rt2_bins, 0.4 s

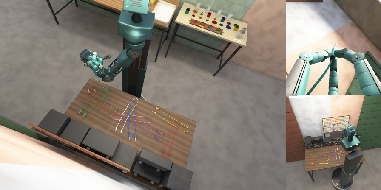R 326 -170 758, 58 26 77, -23 -86 46, 8, tips 0 -12 151, 9 5 151, -12 7 151. Base. Camera 804 85 1374, -48 3 -88, -14 98 11

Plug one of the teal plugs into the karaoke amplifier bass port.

0 119 120 201 128 128 128 241 128 126 129 130 130 130 126 130 130 128 128 128
